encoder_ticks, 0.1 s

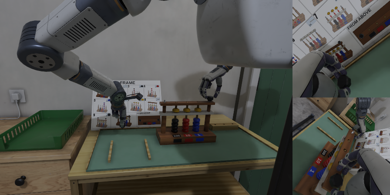R joints 72 50 -93 107 99 -48 -44, 453 -115 235, 0 0 -100, -1 100 0, 38, tips 15 20 124, 24 73 125, 6 73 125, -10 40 66, -22 39 59. L joints 40 58 -79 94 22 -36 65, 521 316 69, 0 0 -100, -100 5 0, 23, tips 15 -29 124, 24 -67 125, 6 -67 125, -10 -40 62, -21 -40 56. Torso joints 877. Base. Camera -254 295 411, 96 -13 -25, -13 -99 2
2866,2622,992,3265,3177,1504,1542,38,15,20,124,24,73,125,6,73,125,-10,40,66,-22,39,59,2505,2710,1147,3114,2293,1635,2784,23,15,-29,124,24,-67,125,6,-67,125,-10,-40,62,-21,-40,56,877,0,0,2048

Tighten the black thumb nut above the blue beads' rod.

2834,2573,1040,3187,3256,1381,1331,38,15,20,124,24,73,125,6,73,125,-10,40,67,-21,38,59,2518,2719,1169,3234,2290,1510,2819,8,16,-41,121,23,-62,124,6,-60,123,-10,-40,59,-21,-40,54,876,0,0,2048
